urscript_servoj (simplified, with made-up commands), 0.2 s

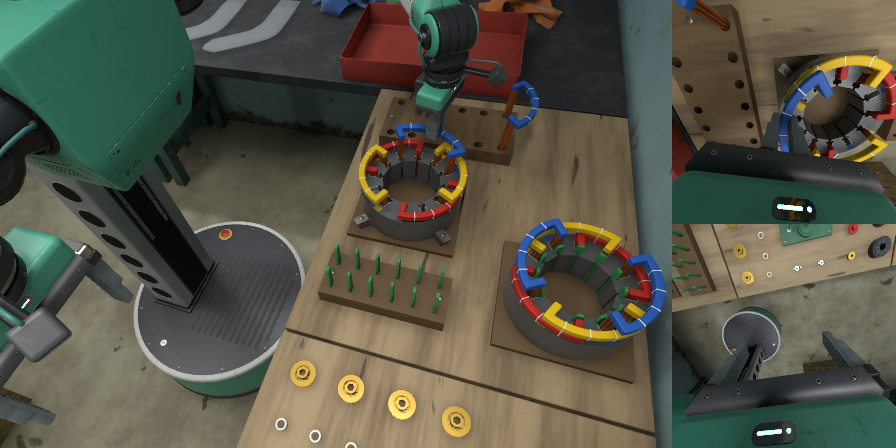R joints 10 123 5 127 -54 82 -147, 373 -397 361, 0 0 -100, 0 -100 0, 110. L joints 92 43 -98 98 -89 83 41, 606 218 137, -1 -1 -100, -24 -97 1, 13. Torso joints 585. Base. Camera 679 -437 729, -26 53 -81, 94 32 -9
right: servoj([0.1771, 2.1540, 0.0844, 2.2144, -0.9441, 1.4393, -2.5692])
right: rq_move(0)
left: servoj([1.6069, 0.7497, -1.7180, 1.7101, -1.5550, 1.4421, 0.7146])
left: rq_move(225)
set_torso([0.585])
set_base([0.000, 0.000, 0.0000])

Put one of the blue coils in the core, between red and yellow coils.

right: servoj([0.1779, 2.1535, 0.0835, 2.2148, -0.9445, 1.4394, -2.5692])
left: servoj([1.5897, 0.7494, -1.7210, 1.7091, -1.5678, 1.4248, 0.7152])
left: rq_move(255)
set_base([0.000, 0.000, -0.0002])
